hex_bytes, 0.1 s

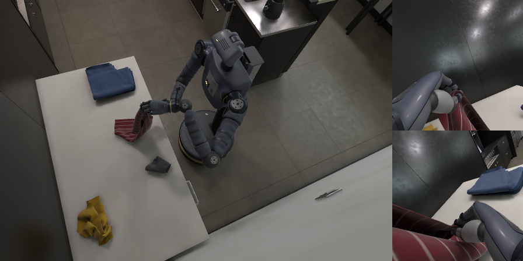R -207 1316 691, -66 31 -68, -72 0 69, 0, tips 17 43 125, 21 53 126, 5 48 125, -12 47 122, -28 49 110. L -154 1090 624, -73 67 15, 68 67 29, 0, tips 17 -52 120, 21 -62 127, 3 -55 123, -12 -52 121, -28 -54 110. Base. Camera 2252, 10 90 42, 99 -11 0

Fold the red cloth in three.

82482A7D580C7E97C5FFF8008008008008008008008008008008008008008008007FD7F87E6800800800FFF800800800800800800800800800800800800800800800800800800
